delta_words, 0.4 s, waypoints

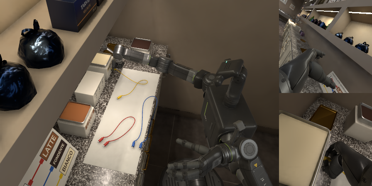R -143 1110 1316, -35 92 -20, 29 31 91, 0, tips 13 36 105, 19 57 108, 6 45 63, -10 43 56, -22 42 51. L 141 648 381, -94 15 31, 34 21 92, 96, tips 15 12 123, 21 -106 124, 4 -106 125, -13 -107 122, -28 -104 102. Base. Camera 2046, 3 71 70, 100 -4 0

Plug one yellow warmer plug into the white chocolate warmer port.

R left 7 up 2 near 3 cw 2 tipright 1t506514492i502485491m500500500r500499500l500500500 L left 1 tipaway 0 B500500500
